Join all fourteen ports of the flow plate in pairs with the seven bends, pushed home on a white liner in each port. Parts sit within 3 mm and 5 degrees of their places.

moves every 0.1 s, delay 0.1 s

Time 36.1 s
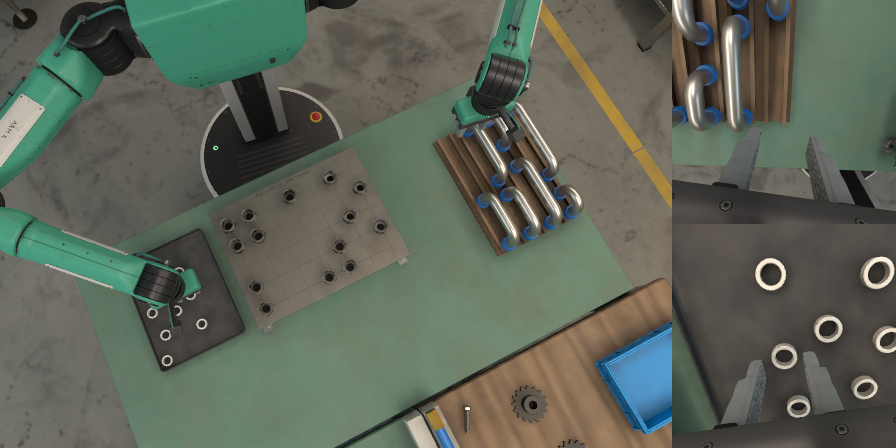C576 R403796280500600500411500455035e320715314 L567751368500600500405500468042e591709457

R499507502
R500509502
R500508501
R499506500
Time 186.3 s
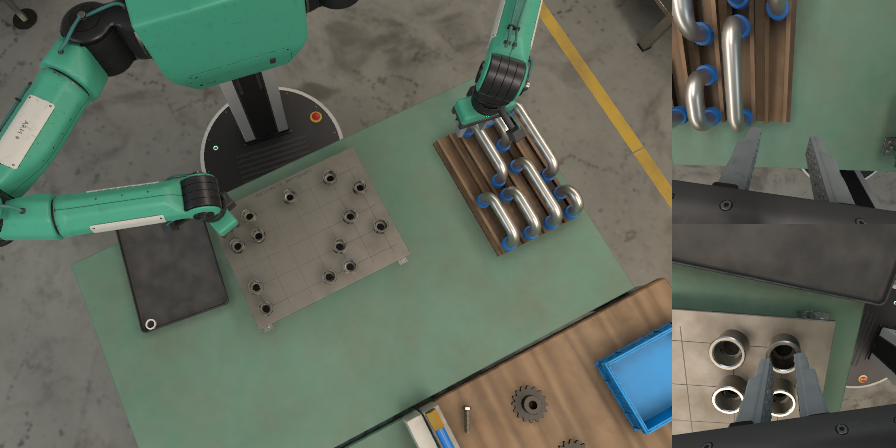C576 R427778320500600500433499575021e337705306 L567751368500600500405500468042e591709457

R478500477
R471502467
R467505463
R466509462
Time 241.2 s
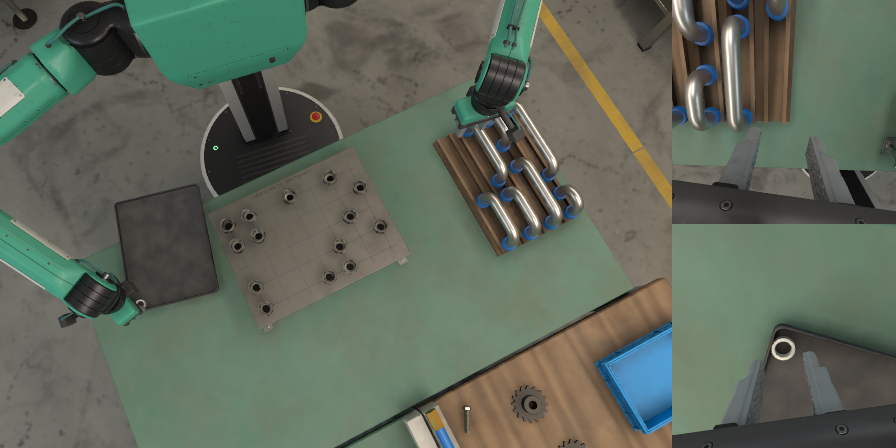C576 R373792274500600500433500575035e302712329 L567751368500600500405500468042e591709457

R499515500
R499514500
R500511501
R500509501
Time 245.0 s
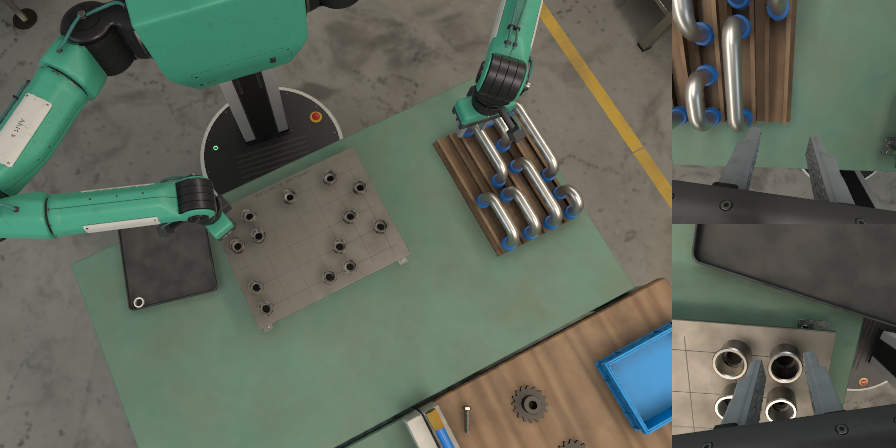C576 R424778317500600500433500575035e333705308 L567751368500600500405500468042e591709457

R460508471e466502520
R460510470
R461511469500500500500
R461512470
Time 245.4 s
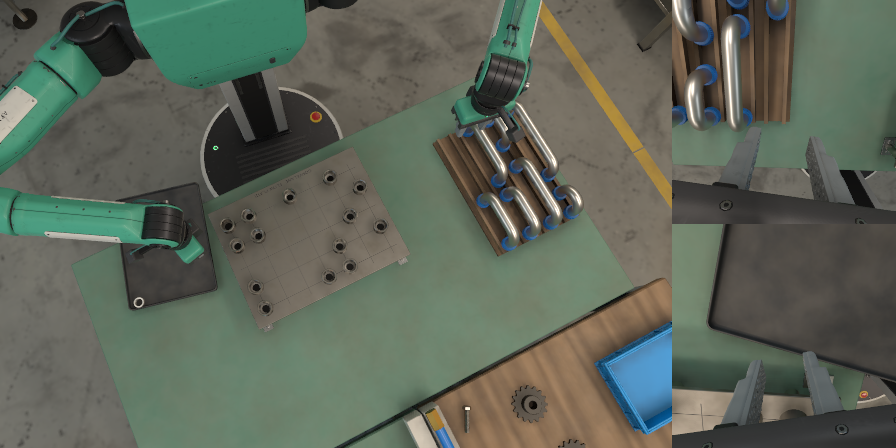C576 R407781304500600500433500575035e317706316 L567751368500600500405500468042e591709457

R460511470
R460511470
R461511471
R462511471e489501511
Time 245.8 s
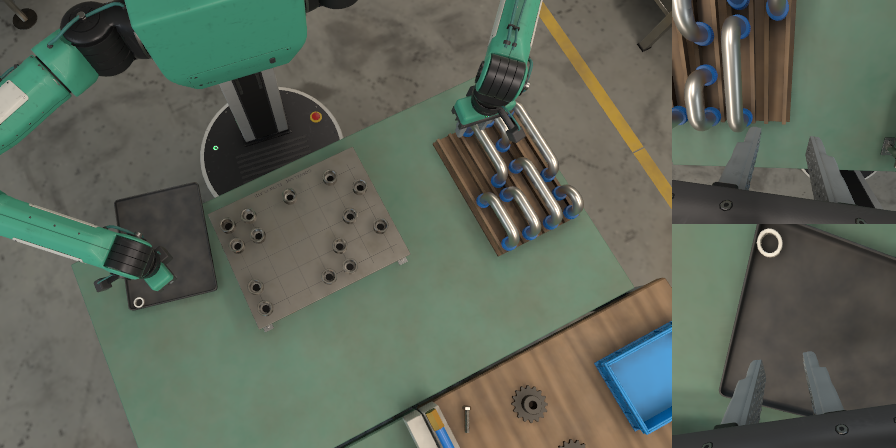C576 R390786290500600500433500575035e306710325 L567751368500600500405500468042e591709457

R463510472
R469508476
R479506484
R488502492
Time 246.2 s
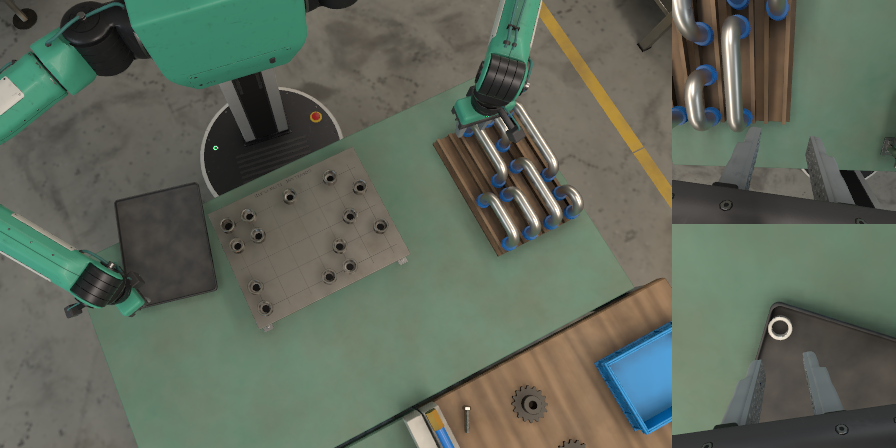C576 R375791278500600500433500575035e301711330 L567751368500600500405500468042e591709457

R495500498
hold
hold
R500508500
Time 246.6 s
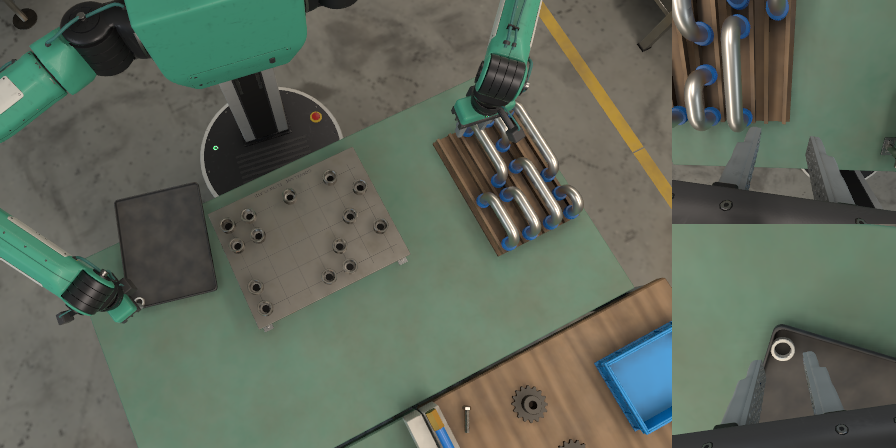C576 R372792275500600500433500575035e301711330 L567751368500600500405500468042e591709457

R500515500
R499515500
R499511501
R499509501500500500500
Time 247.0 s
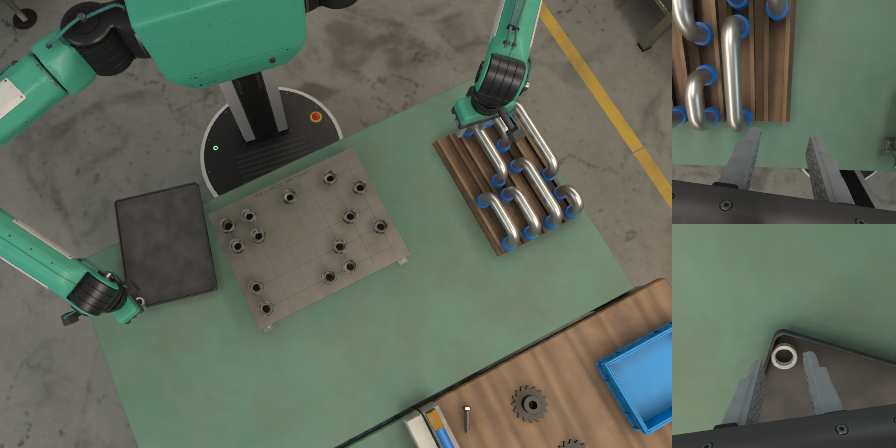C576 R372797275500600500433500575035e302713329 L567751368500600500405500468042e591709457

R500507501
R500505501
R500505501500500500484
hold
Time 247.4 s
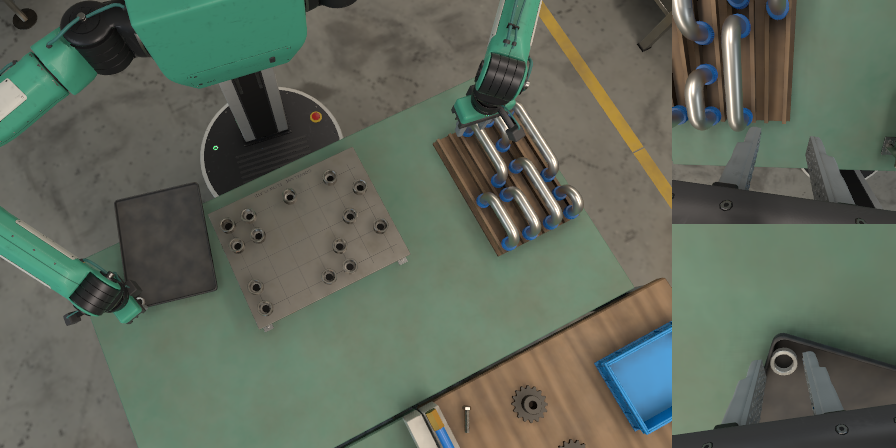C576 R372799275500600499434501575035e302713329 L567751368500600500405500468042e591709457

hold
R498505502
R498504502
R499497503
R503489506
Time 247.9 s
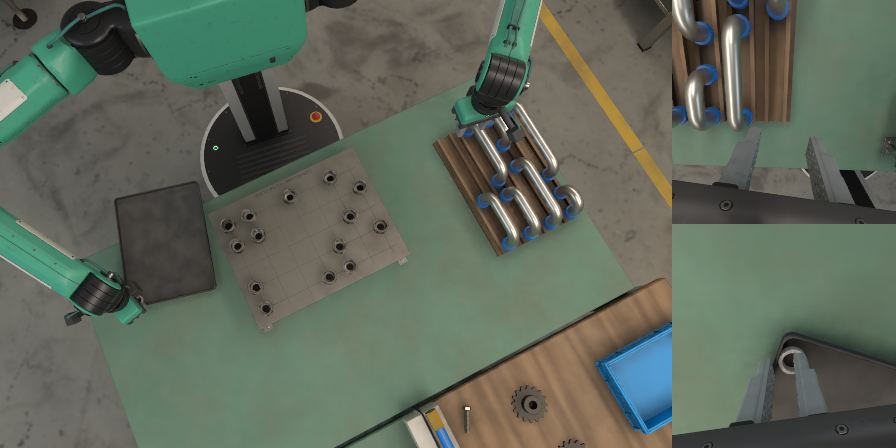C576 R372799275501600499433501575019e302713329 L567751368500600500405500468042e591709456

R514480513
R526476522e507491494
R535478528e510490490
R539482532e515493486
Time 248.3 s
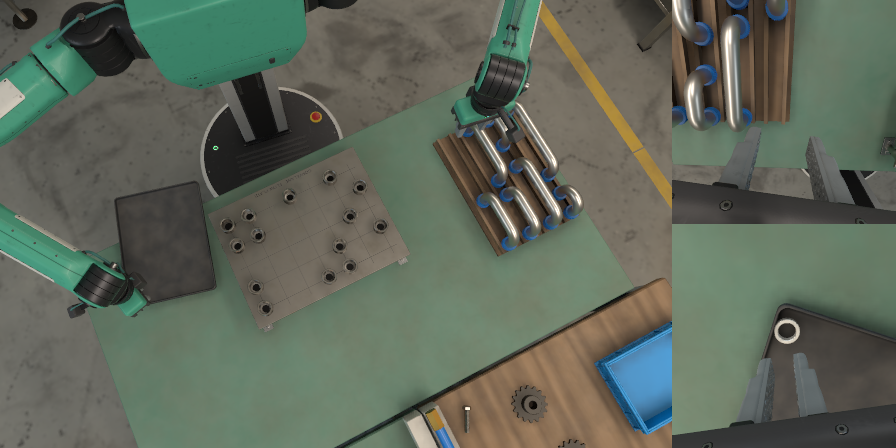C576 R378792280500600500433500575019e302711329 L567750368500600500405500468042e591709457

R541484534e517495484
R541484533e520494482
R540484533e525494480
R541483534e527494479
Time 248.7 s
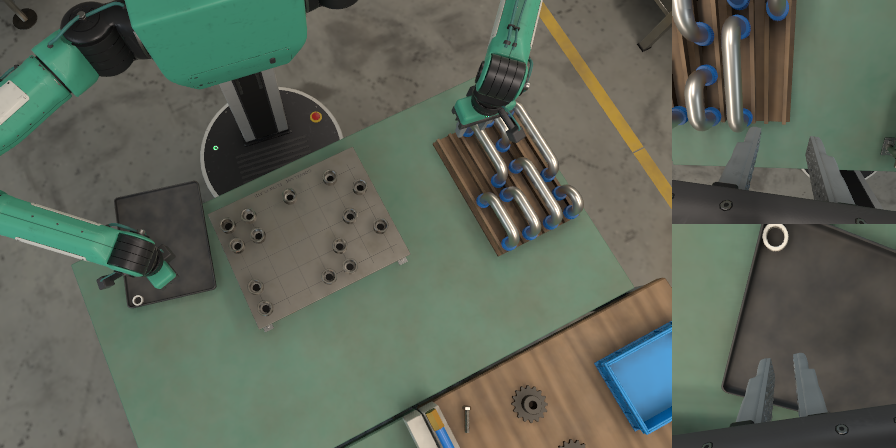C576 R396785295500600500433500575019e309708322 L567751368500600500405500468042e591709457

R541484534e531491478
R541486534
R540489533
R538494531
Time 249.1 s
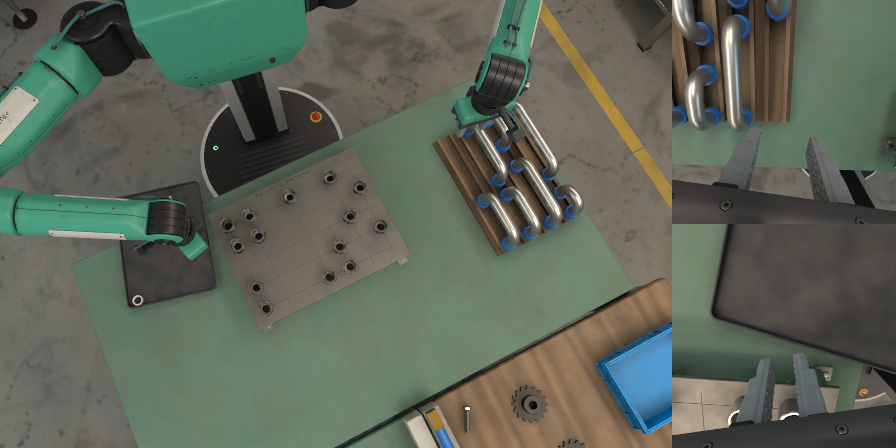C576 R414778309500600500434500575019e323704313 L567751368500600500405500468042e591709457

R528500524
R517503516
R507503508
hold
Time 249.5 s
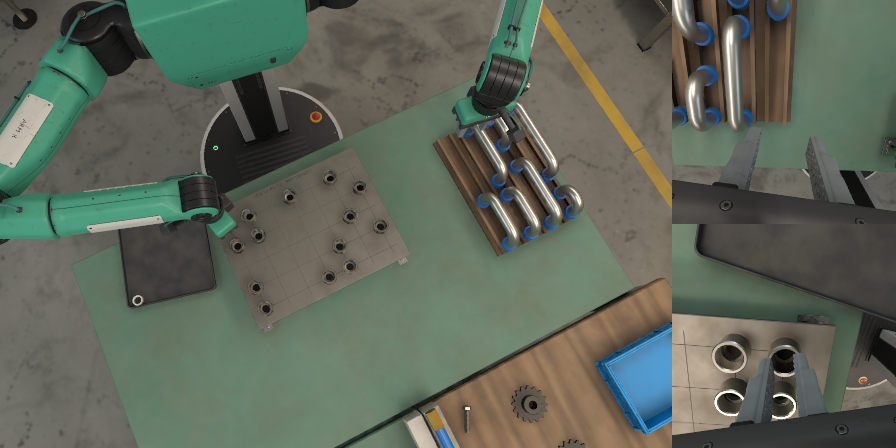C576 R427778320499600500433500575019e337705306 L567751368500600500405500468042e591709457

hold
hold
hold
hold
hold
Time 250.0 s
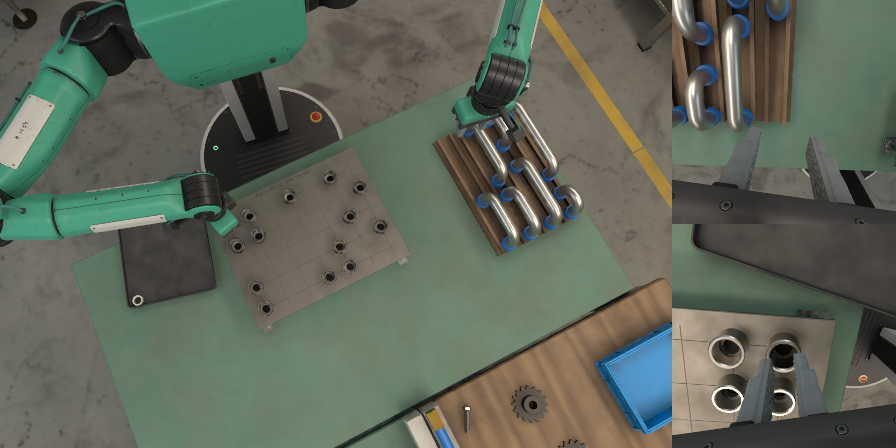C576 R427778321500600500433500575019e337705306 L567751368500600500405500468042e591709457

R498500500
hold
hold
hold
R493499496500500500516
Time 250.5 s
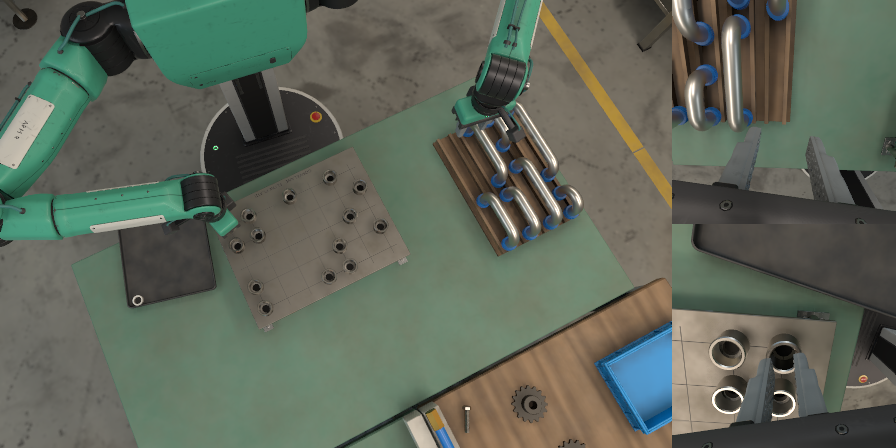C576 R427778320500600500433500575019e337705306 L567751368500600500405500468042e591709457

R486499491
R475500483e475498512
R466502476e466499517
R461505472e463504520
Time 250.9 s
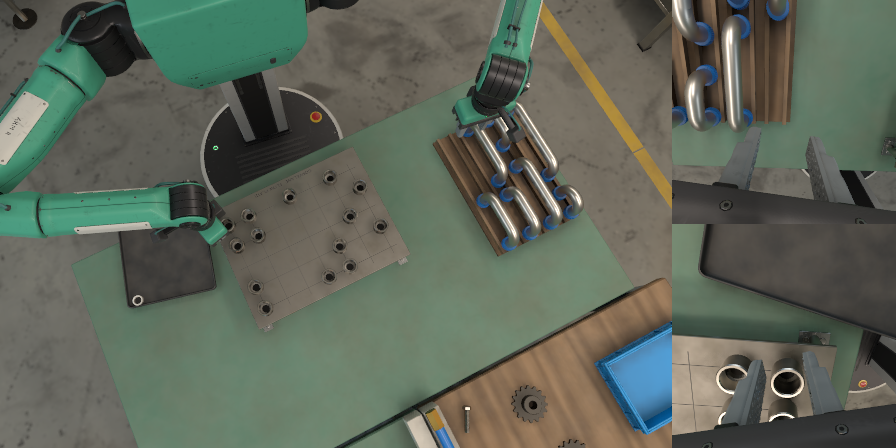C576 R420778314500600500433500575035e330705309 L567751368500600500405500468042e591709457

R459509472e465507521
R459511471e468506521
R460511471e473505520
R460511471
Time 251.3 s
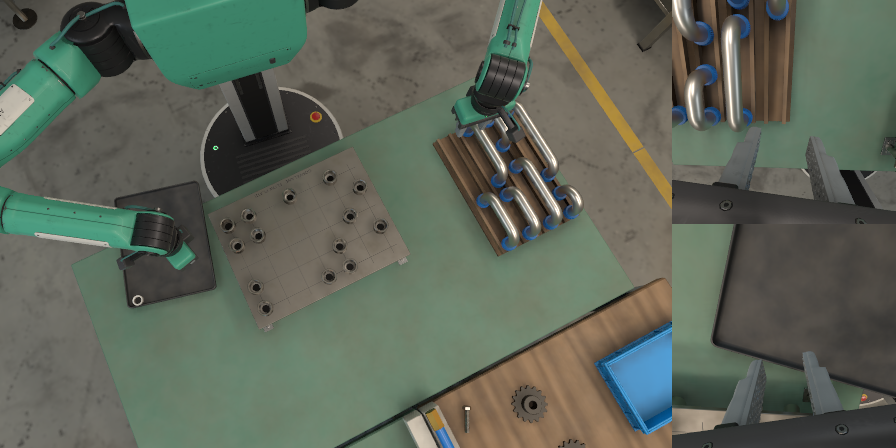C576 R402782301500600500433500575035e315707318 L567751368500600500405500468042e591709457

R460511471
R460511471
R461511471
R462511472e489502511
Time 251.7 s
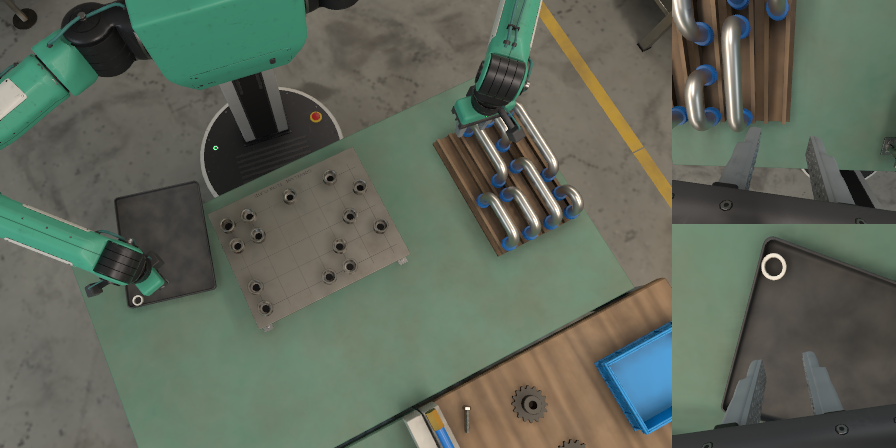C576 R385788288500600500433500575035e305710326 L567751368500600500405500468042e591710457

R465510474
R473507481
R483504489
R492501495
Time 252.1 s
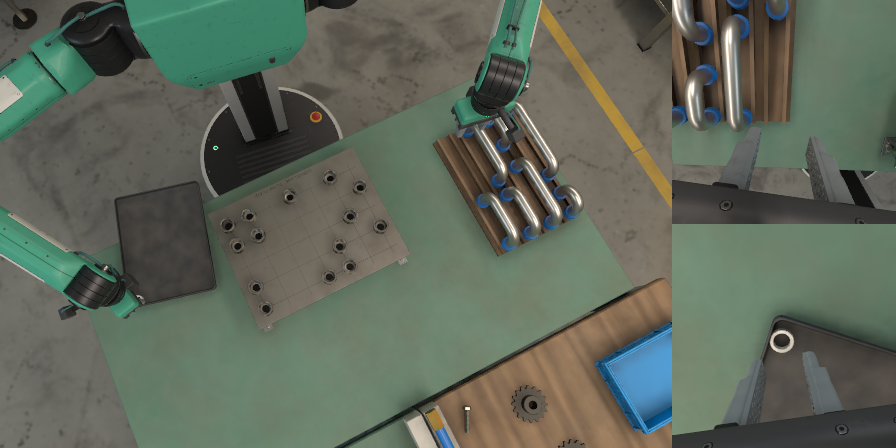C576 R372792277500600500433500575035e300711331 L567751368500600500405500468042e591709457

hold
hold
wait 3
R501499501
hold
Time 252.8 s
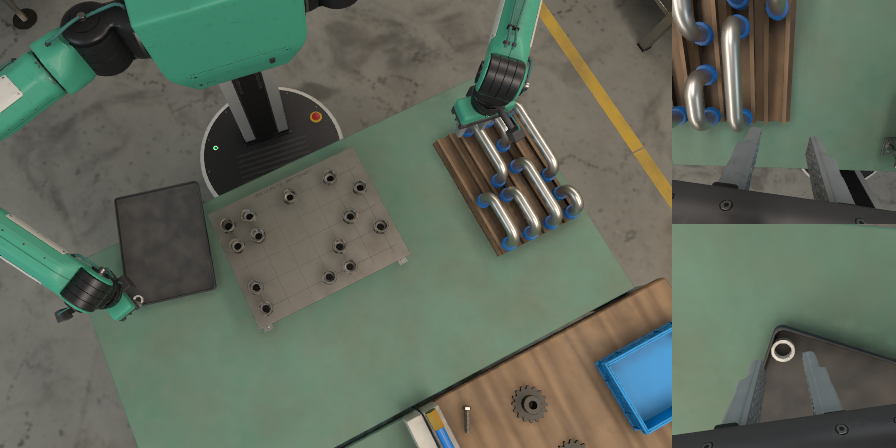C576 R371792277500600500433500575035e300711331 L567751368500600500405500468042e591709457

hold
hold
R499507501
R499515500
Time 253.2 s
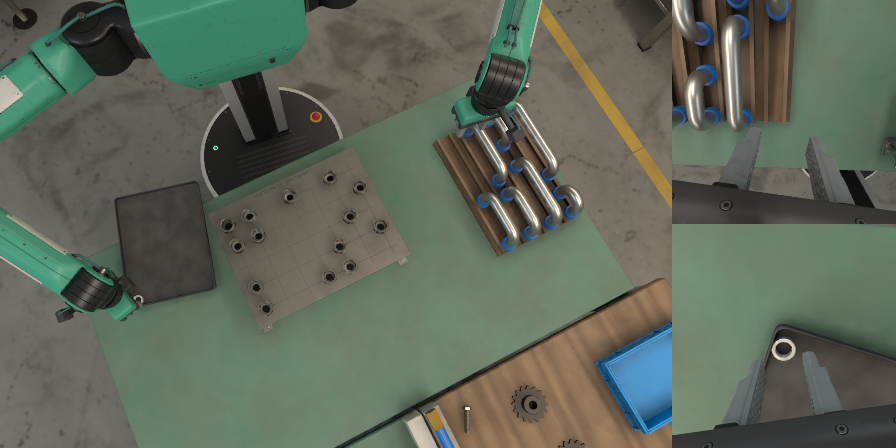C576 R371792276500600500433500575035e300711331 L567751368500600500405500468042e591709457

R499515500
R500511500
R500508501
R499507501
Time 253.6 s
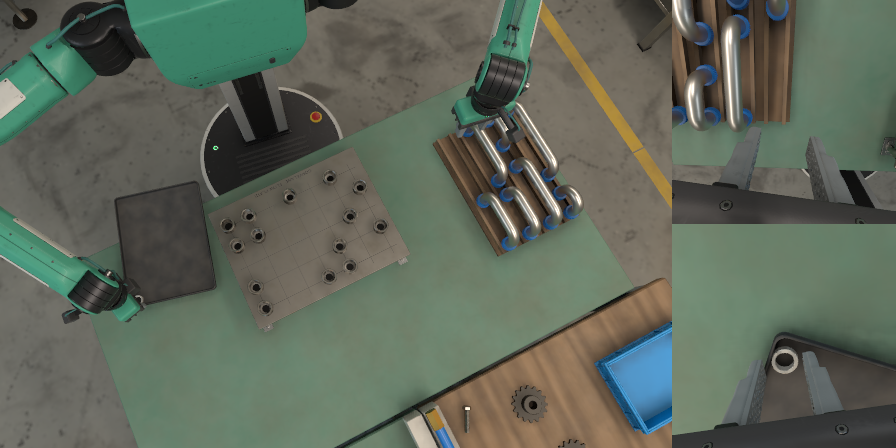C576 R371799276500600500433500575035e301713330 L567751368500600500405500468042e591709457

R499505501
R499505501501500500485
hold
hold
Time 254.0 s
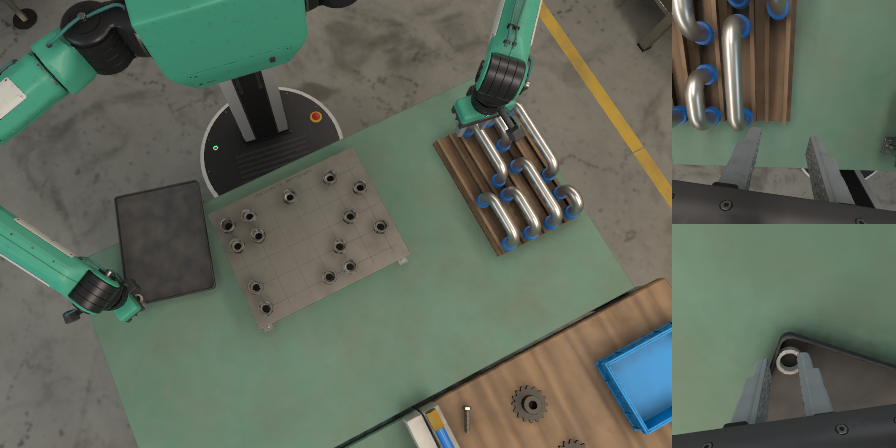C576 R371799276501600500433501575019e301713330 L567751368500600500405500468042e591709457

hold
R498504503
R499497503
R503489506
R514480513
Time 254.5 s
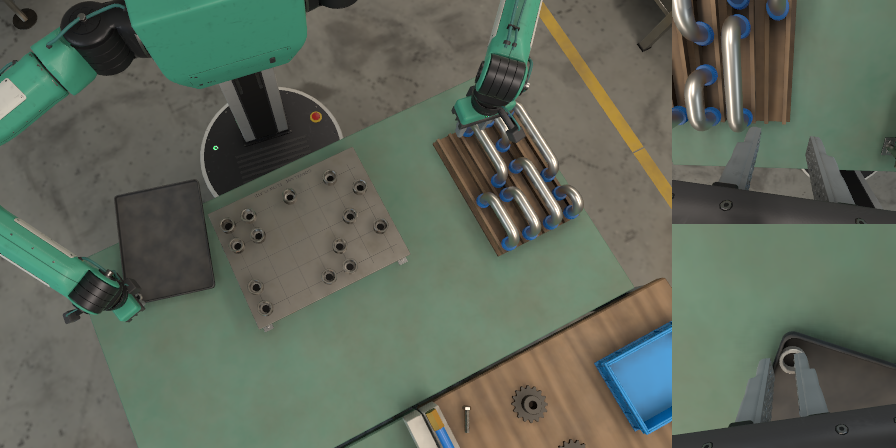C576 R371799276500600500433500575019e301713330 L567751368500600500405500468042e591709456

R526476521e506490494 Le500500498
R535478528
R540482531
R542484532500500500500
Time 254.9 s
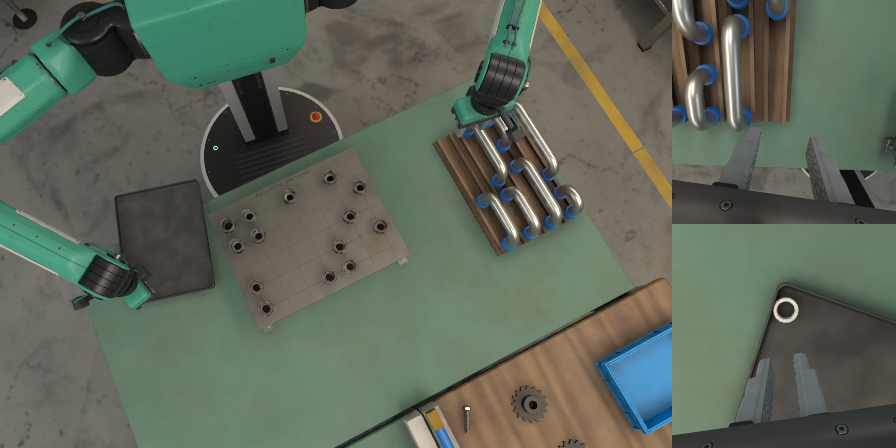C576 R381790285500600500433500575019e303710328 L567751368500600500405500468042e591709457

R541484533
R541484533500500500500e525490479
R541484533
R542484533
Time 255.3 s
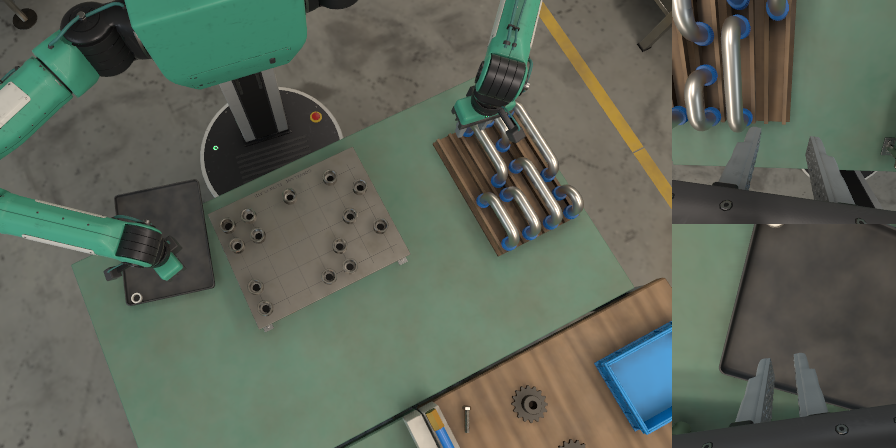C576 R400783299500600500433500575019e312707320 L567751368500600500405500468042e591709457

R542485533
R541489532
R538494530e541495479
R528500523e533497485
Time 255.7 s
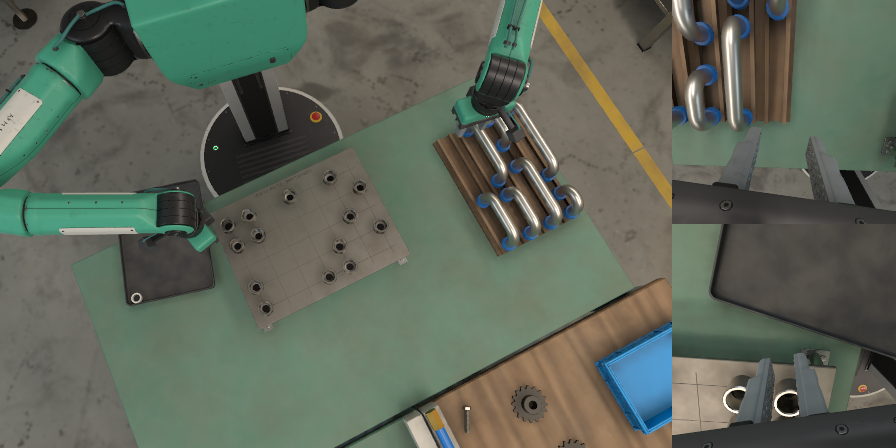C576 R418777313499600500433500575019e327705310 L567751368500600500405500468042e591709457

R517503515
R507503508
hold
hold
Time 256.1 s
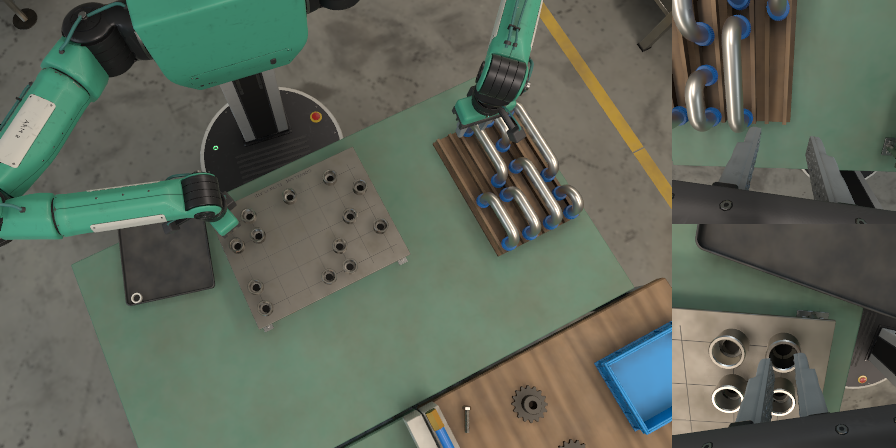C576 R427778321499600500433499575019e338704306 L567751368500600500405500468042e591710457

R499499500
hold
hold
hold
